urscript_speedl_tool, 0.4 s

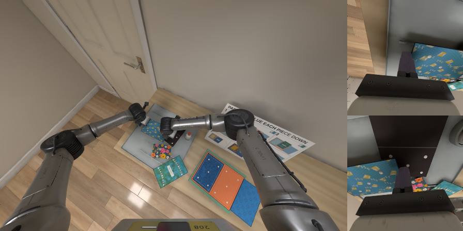R -34 746 198, 1 100 0, 90 -1 -44, 0. L -203 745 280, -1 100 0, 90 1 -44, 0. Base. Head 0 66. Camera 802, 0 91 41, 100 0 0

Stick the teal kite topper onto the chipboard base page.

speedl(in_tool([0.000, 0.000, 0.000, 0.00, 0.00, 0.00]), a=5) # right
rq_move(255) # right
speedl(in_tool([0.000, 0.000, 0.000, 0.00, 0.00, 0.00]), a=5) # left
rq_move(255) # left
set_base([-0.147, -0.266, 0.380])
set_head([0.00, 0.00])
